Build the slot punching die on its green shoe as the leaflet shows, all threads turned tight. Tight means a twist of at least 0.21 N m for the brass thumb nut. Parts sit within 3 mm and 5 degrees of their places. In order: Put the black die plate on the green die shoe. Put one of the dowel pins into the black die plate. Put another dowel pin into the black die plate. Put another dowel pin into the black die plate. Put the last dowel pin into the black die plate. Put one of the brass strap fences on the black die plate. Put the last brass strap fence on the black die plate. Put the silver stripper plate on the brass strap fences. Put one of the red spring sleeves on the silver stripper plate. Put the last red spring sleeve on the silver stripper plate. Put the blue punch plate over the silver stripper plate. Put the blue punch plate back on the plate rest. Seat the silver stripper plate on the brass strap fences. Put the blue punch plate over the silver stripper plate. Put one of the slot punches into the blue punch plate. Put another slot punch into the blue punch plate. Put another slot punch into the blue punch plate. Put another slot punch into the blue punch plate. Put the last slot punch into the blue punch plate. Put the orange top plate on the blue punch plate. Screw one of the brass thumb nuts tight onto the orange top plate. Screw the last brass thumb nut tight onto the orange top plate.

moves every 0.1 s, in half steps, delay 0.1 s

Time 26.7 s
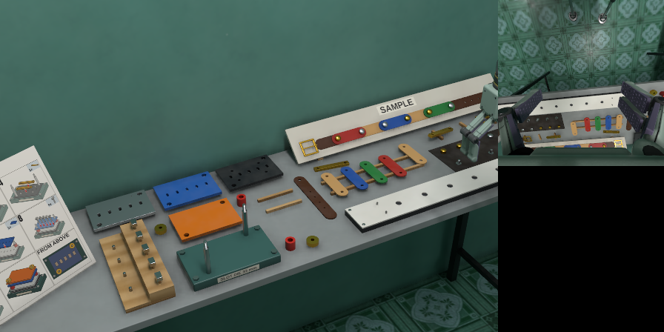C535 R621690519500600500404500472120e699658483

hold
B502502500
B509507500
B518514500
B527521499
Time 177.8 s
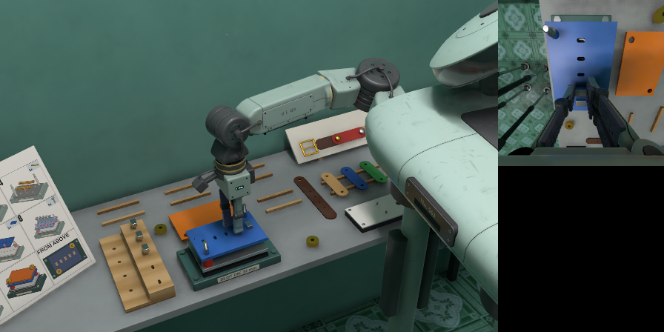C535 R483728517500600500461500592019e564670558

R500510500
hold
R502502499
hold
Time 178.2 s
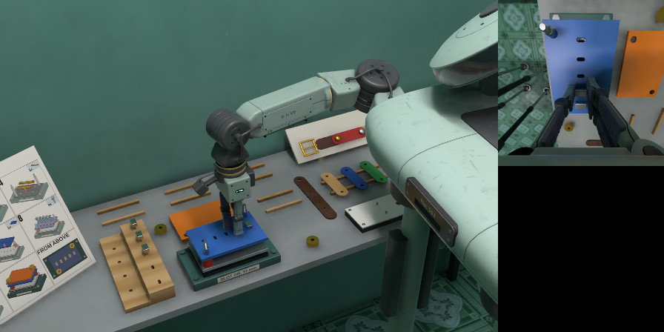C535 R484730517500600500461500592019e564671558

hold
R500502500500500500510
R500502500500500500509
hold
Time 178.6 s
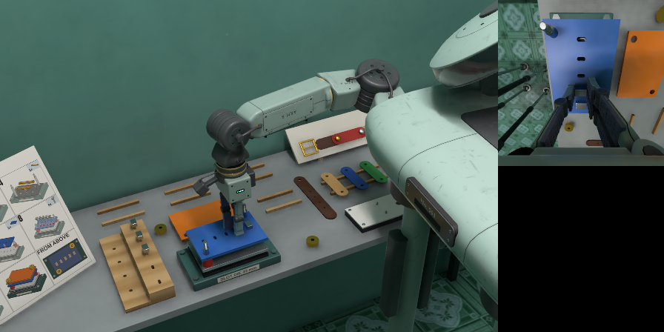C535 R484730517500600500461500592025e564671558

hold
hold
hold
R498484501
R492470501
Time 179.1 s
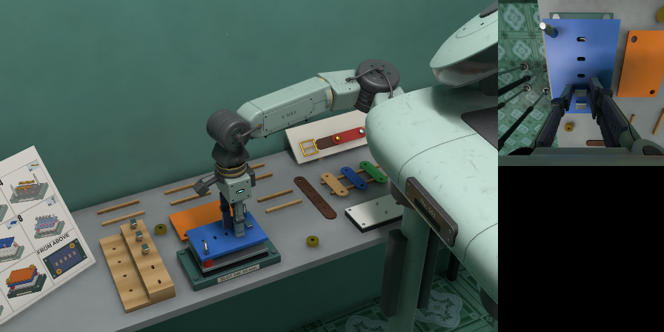C535 R484729517500600500461500592028e564670558

R474466498500500500503
R451472497
R423482496
R401490494
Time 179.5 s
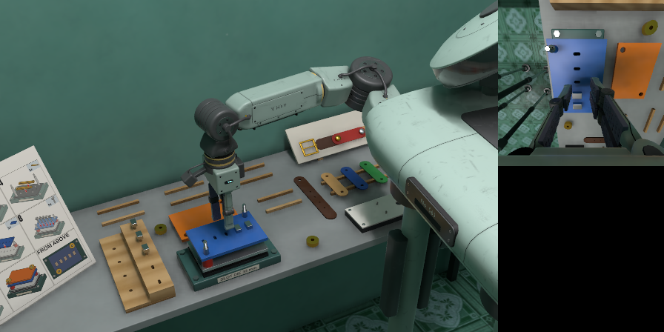C535 R473722516500600500461500592031e555668555

R395500494
R391508495
R391516495
R393522495
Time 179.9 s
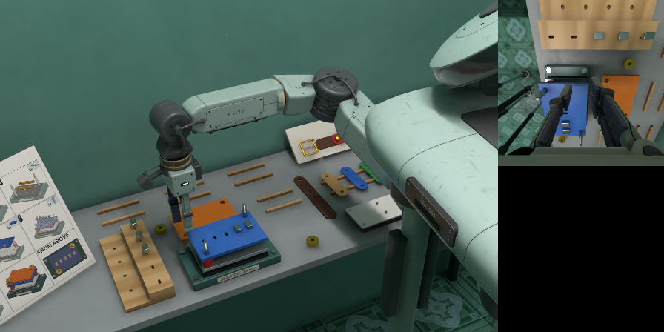C535 R450724515501600499461501592031e535670546

R399530495
R415536496
R441538498
R466532498
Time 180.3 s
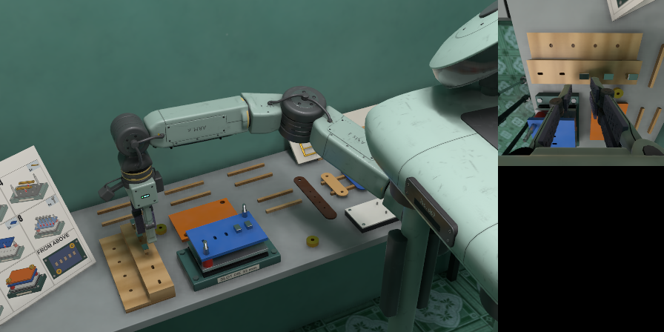C535 R433730514501600500461501592031e520675536

R487520500
hold
hold
hold
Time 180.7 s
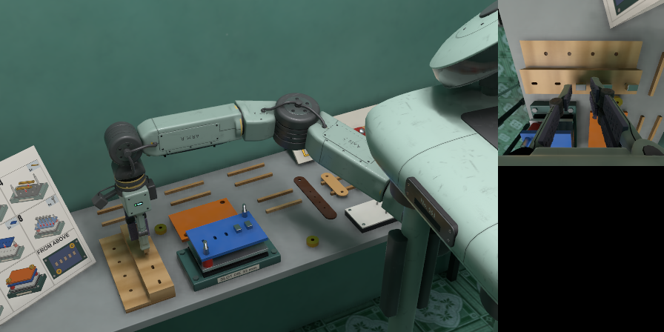C535 R431733514500600500461500592031e519677536

hold
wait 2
R500512500
R500524500
R500526500
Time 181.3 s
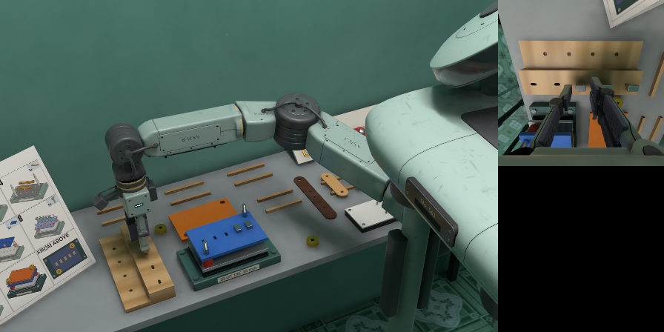C535 R431735514500600500461500592031e519677536

R500522500
R500514500
hold
hold
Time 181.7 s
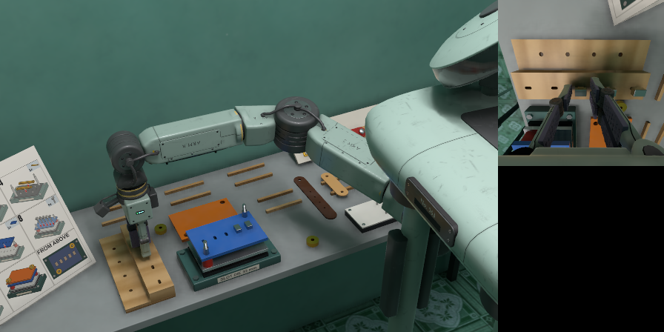C535 R431738514500600500461500592031e519679536

R500498500500500500478
hold
hold
hold
hold
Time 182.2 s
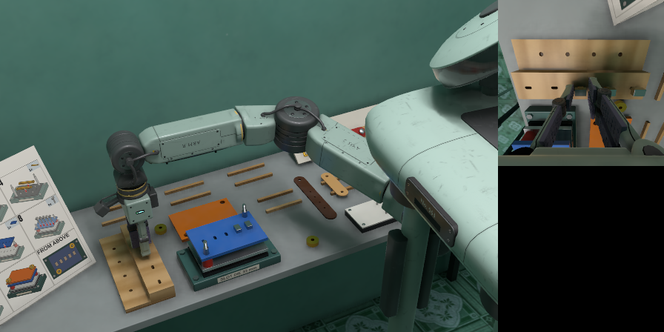C535 R431738514500600500461500592020e519679536

hold
hold
hold
hold
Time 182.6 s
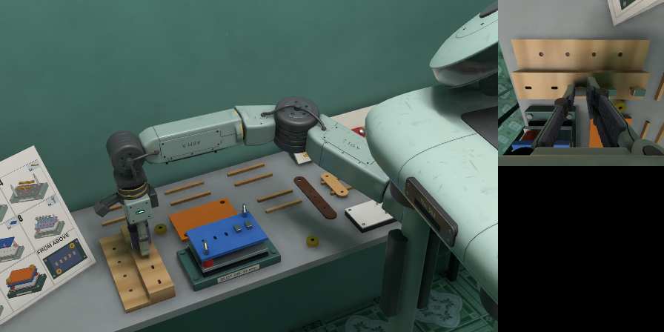C535 R431738514500600500461500592019e519679536

hold
R500480500
R500456500
R506442498
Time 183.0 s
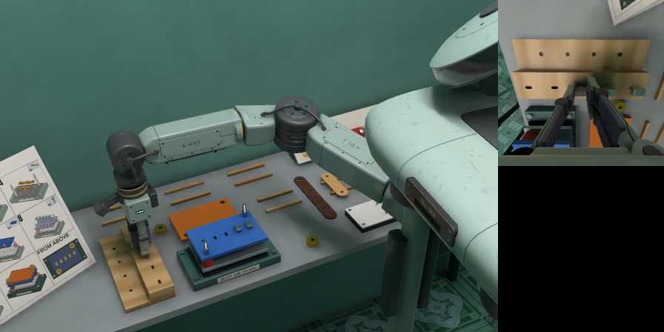C535 R431736514500600500461500592019e519677536

R516442499
R545442502
R576444501
R599448501
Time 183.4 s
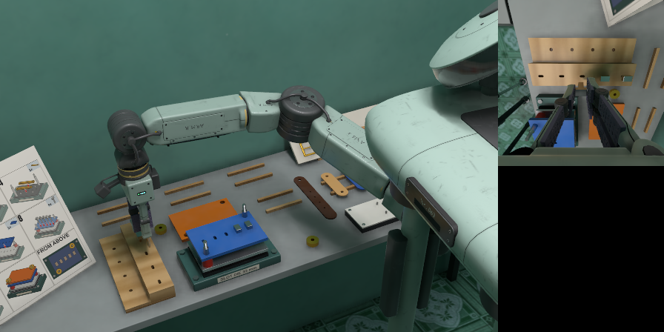C535 R435725514500600500461500592019e523672538

R611458500
R618470500e594482549
R616478500
R605494500
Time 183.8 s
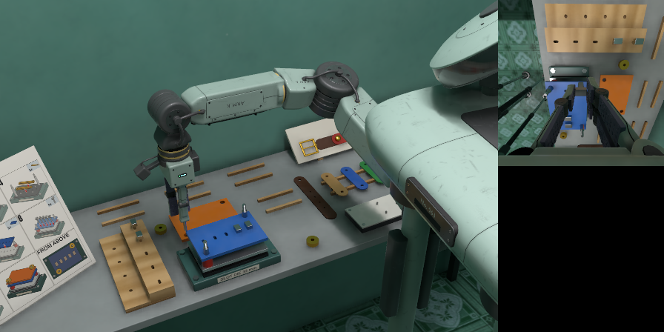C535 R462715514499600501461499592019e547665551

R586508499
R552522500
R523528501
R506522500
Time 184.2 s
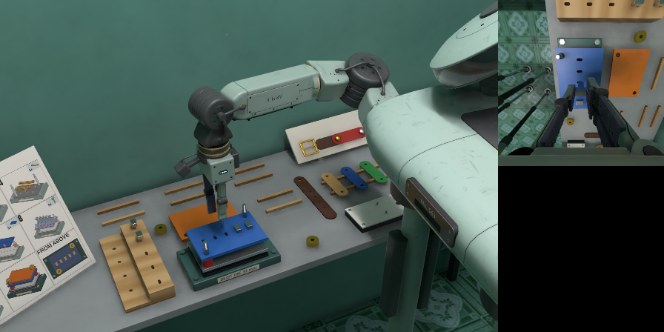C535 R477717514499600500461500592019e557666555

R502508499
hold
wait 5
R501502502
R501506502
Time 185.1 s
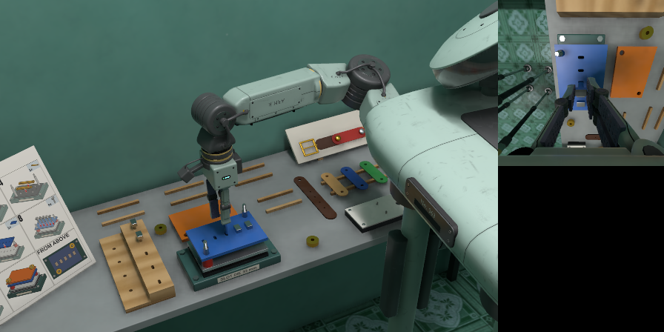C535 R477719514500600500461500592019e557666555

R502510499
R500510500
R500510500
R500512500
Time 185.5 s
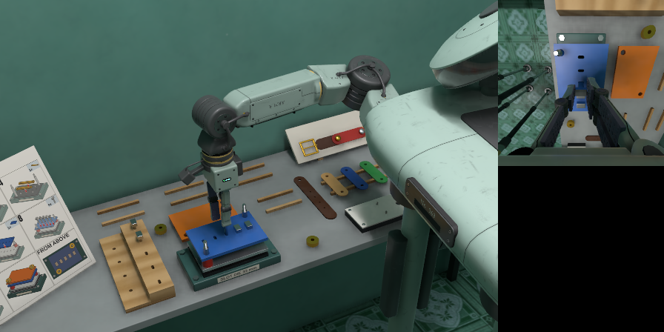C535 R477721514500600500461500592019e558667556

R500512500
R500512500
R499512498
R499512498
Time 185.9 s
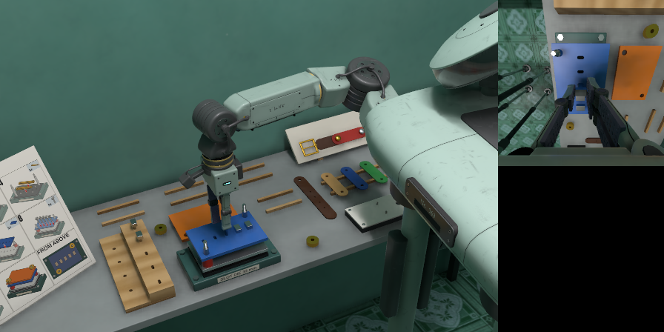C535 R477723514500600500461500592019e557668556

R500510500
R501510502
R501512502
R500512500
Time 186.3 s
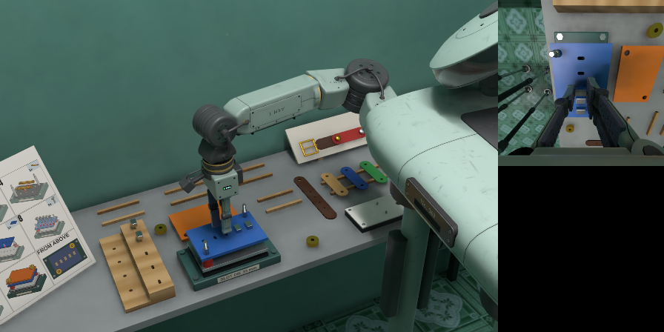C535 R477726514500600500461500592019e557669556

R500510500
R500510500
R499512498
R499510498
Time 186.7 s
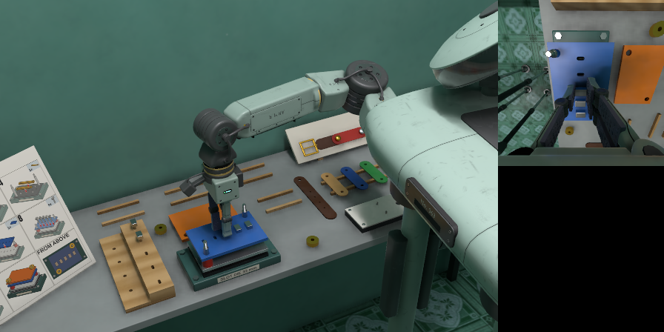C535 R477728514500600500461500592019e557670557

R500506500
hold
hold
R500502500500500500510
R500502500500500500509
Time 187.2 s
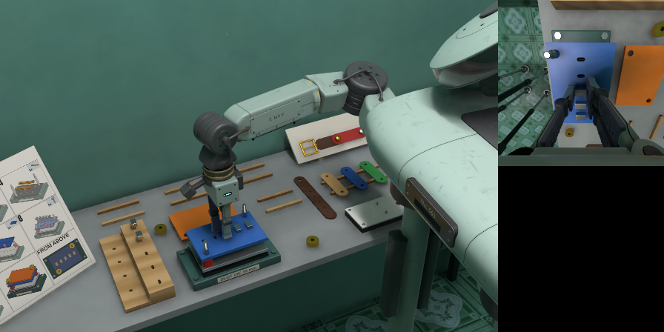C535 R477729514500600500461500592019e557671557

hold
hold
hold
hold
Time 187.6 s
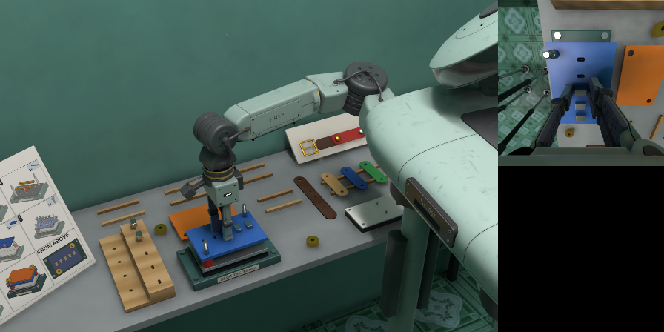C535 R477730514500600500461500592028e557671557

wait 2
R500484500
R494468502500500500503
R475466506
R451472512
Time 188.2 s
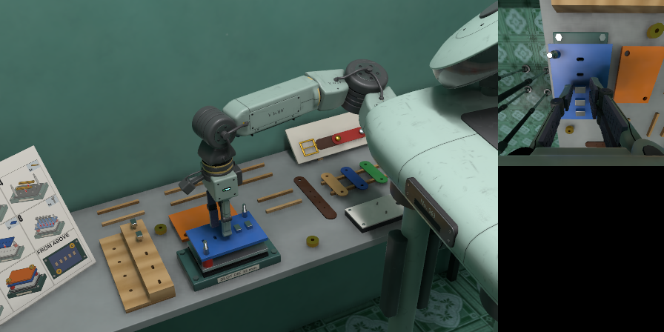C535 R475725514500600500461500592031e556669556

R425482516
R406490520
R396502523
R394510524
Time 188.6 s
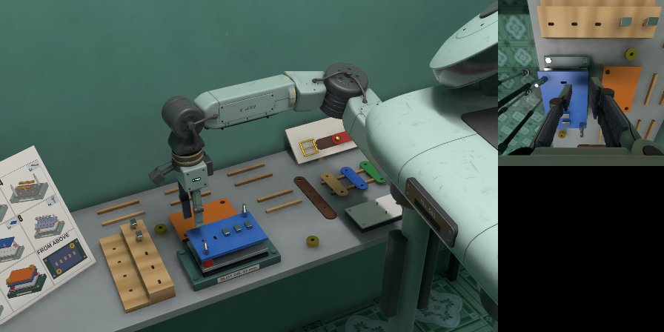C535 R456722519501600500461501592031e541669550

R394516524
R394522524
R406530520
R418536518
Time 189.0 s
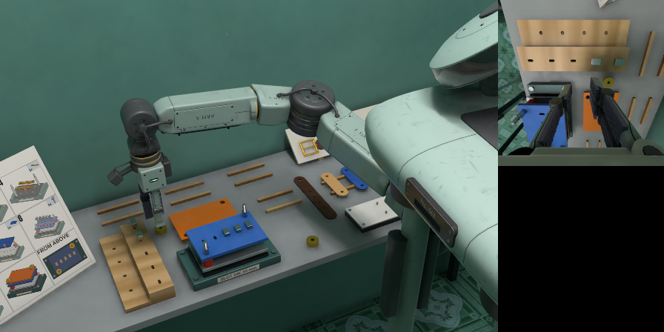C535 R437726523501600499461501592031e527673542

R442538515
R469534508
R489520504
hold
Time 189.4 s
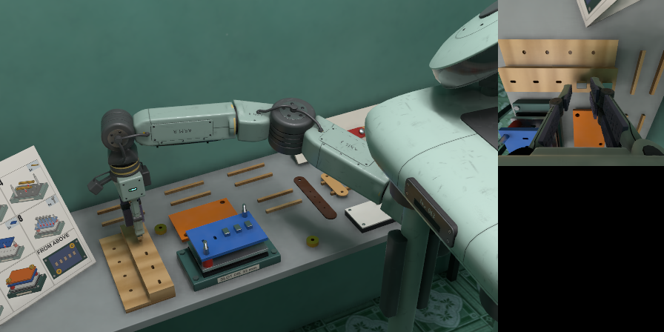C535 R426733525500600500461501592031e516679533

hold
hold
hold
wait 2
R497512499
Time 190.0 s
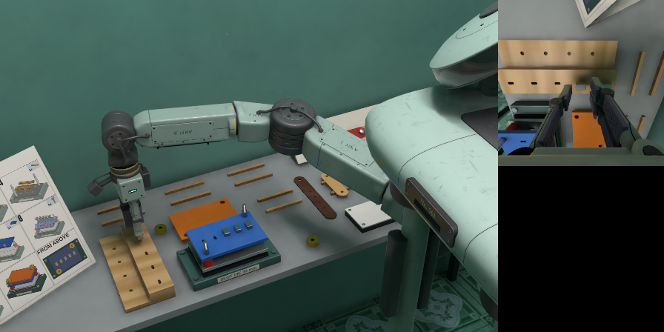C535 R426733526500600500461500592031e516679534

R497522499
R499528498
R500522500
R500514500
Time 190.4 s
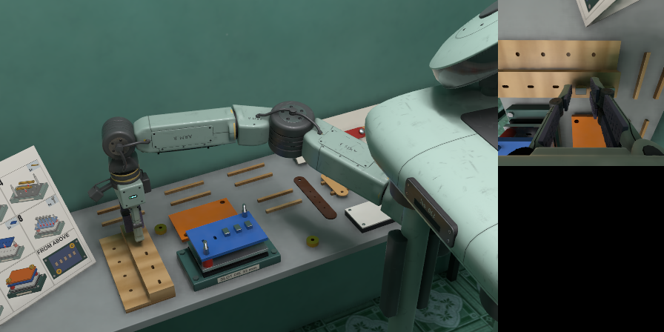C535 R426738525500600500461500592031e516681534

hold
hold
R500500500500500500478
hold
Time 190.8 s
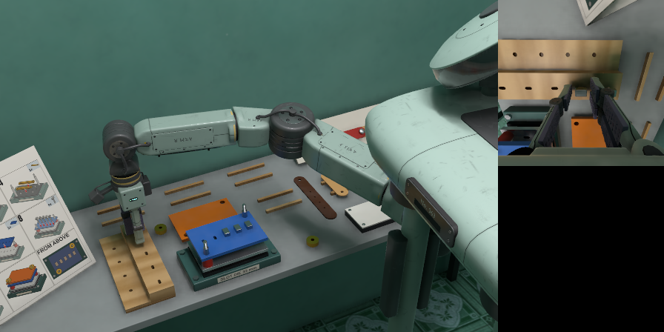C535 R426738525500600500461500592030e516681534

hold
hold
hold
hold
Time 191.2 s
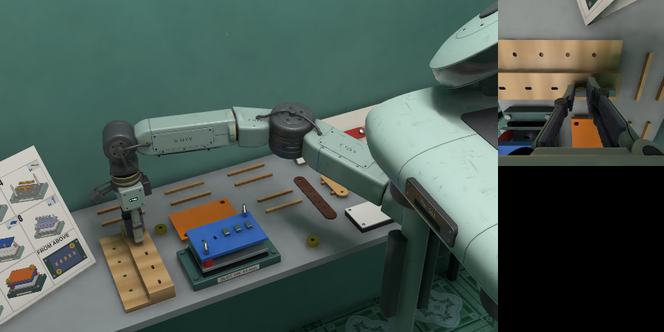C535 R426738525500600500461500592019e516681534

hold
hold
hold
hold
R500478500
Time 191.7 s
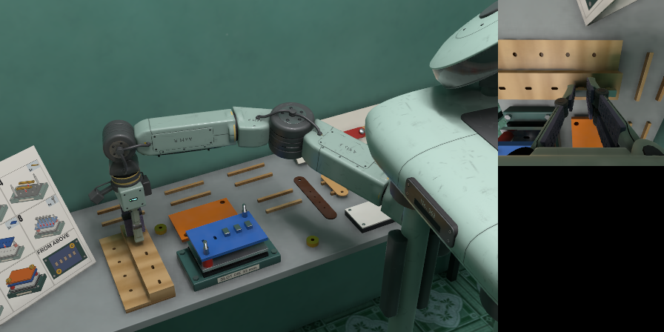C535 R426738525500600500461500592019e516681534

R502454499
R506442498
R515444495
R544442488
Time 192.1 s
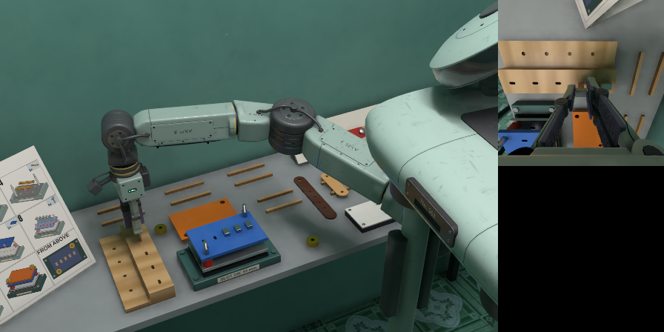C535 R427729525500600500461500592019e517676534

R575444478
R598450470
R608458465
R615468465
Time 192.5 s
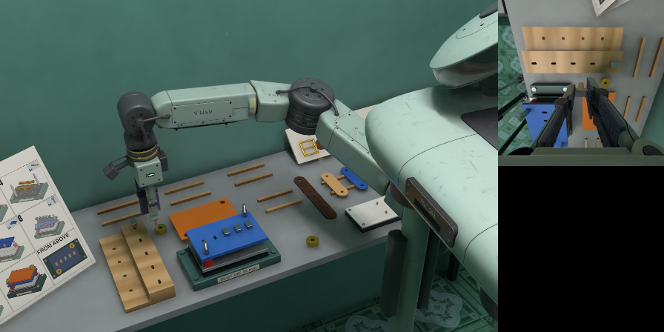C535 R443718520499600501461499592019e533668544

R615478465
R601492467
R584508473
R551522483
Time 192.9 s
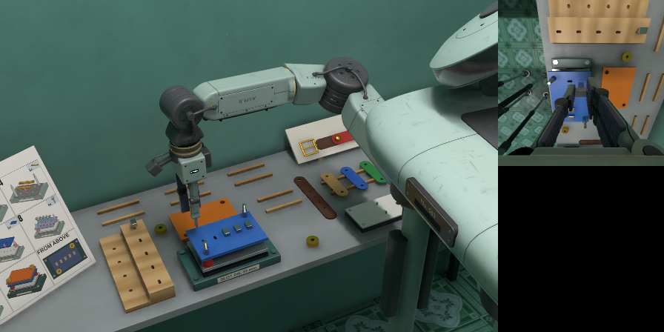C535 R466714513499600501461499592019e549664551

R525530492
R508520498
R501508497
hold
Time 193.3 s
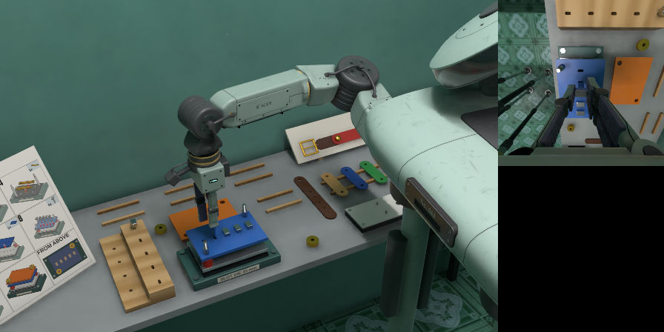C535 R471719511500600500461500592019e551665553

R500500500
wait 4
R500502500
hold
R500506500
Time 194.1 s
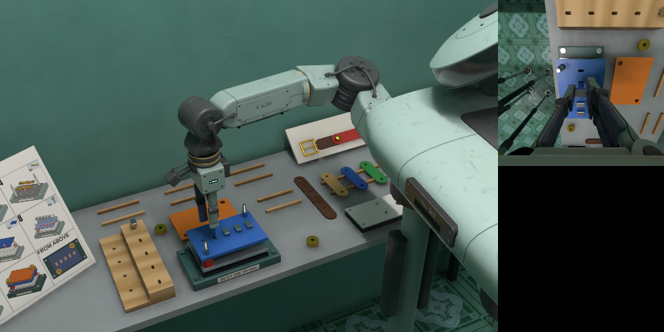C535 R471719511500600500461500592019e551665553

R500508500
R500510500
R500510500
R500512500
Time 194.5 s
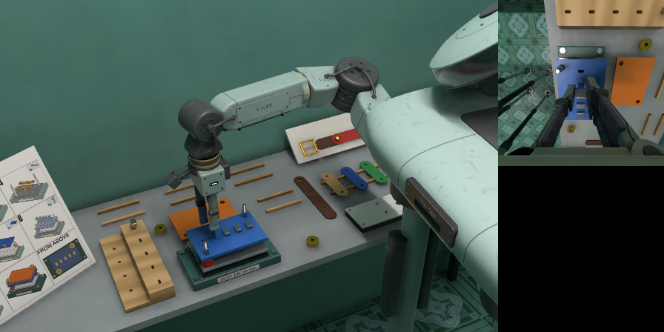C535 R471721511500600500461500592019e551666553

R500512500
R500510500
R500510500
R500512500
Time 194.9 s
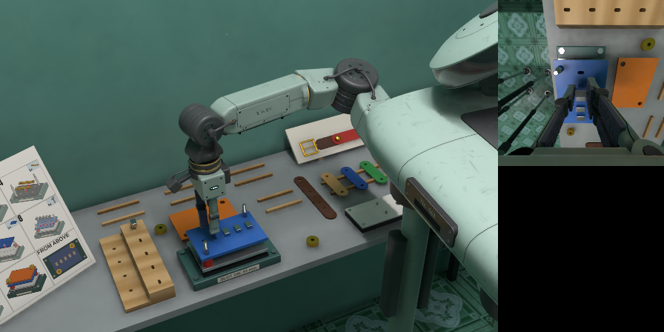C535 R471723511500600500461500592019e551667553

R500512500
R500512500
R500512500
R500512500
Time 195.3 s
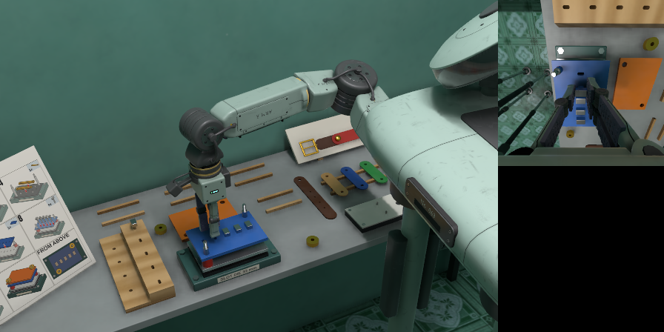C535 R471726511500600500461500592019e551668554

R500510500
R500510500
R500512500
R500512500
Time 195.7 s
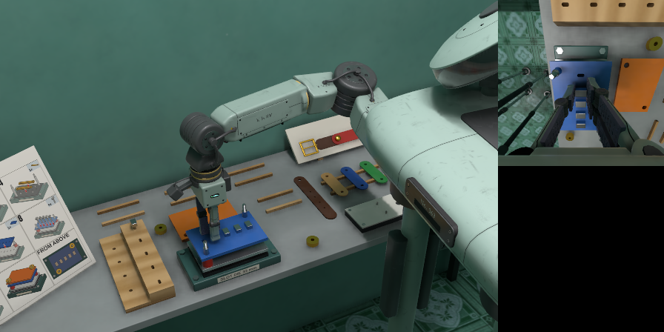C535 R471729511500600500461500592019e551670554

hold
hold
R500502500500500500510
R500502500500500500509
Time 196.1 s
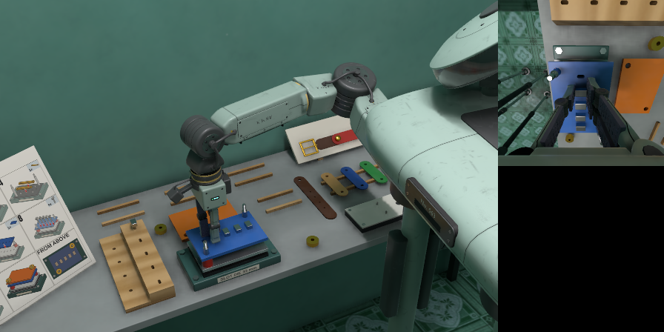C535 R471730511500600500461500592019e550670554

hold
hold
hold
hold
